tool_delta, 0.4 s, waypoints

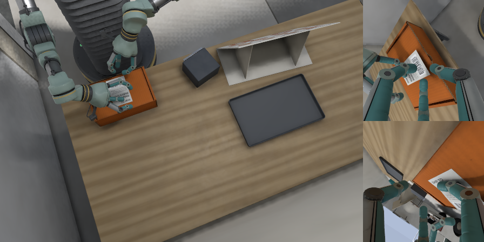R -188 1033 377, 75 64 14, -36 21 91, 64, tips 0 -41 147, 33 19 146, -35 20 147. L -221 1022 494, -36 83 -43, -26 36 90, 30, tips 0 23 147, 20 -12 146, -20 -11 147. Base. Camera 1956, 2 96 27, 100 -2 0

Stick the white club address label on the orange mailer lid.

R506502506500500500518t500500500i526506500m500500500 L429494432510499506501i500500500m500499500 B500500500
